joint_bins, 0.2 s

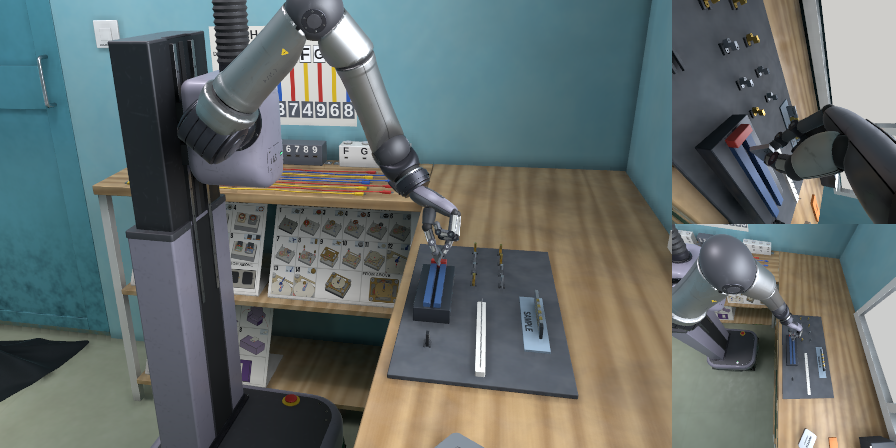R joints 140 6 24 124 -114 -48 104, 471 -118 79, 2 -43 -90, 100 4 0, 0, tips 14 33 104, 18 45 105, 6 37 63, -8 34 56. Torso joints 683. Base. Camera 565 -1156 537, -25 90 -37, 97 26 -3

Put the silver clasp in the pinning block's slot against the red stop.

124 123 131 128 128 112 152 0 128 128 128 128 128 128 128 128 128 128 128 128 128 128 128 128
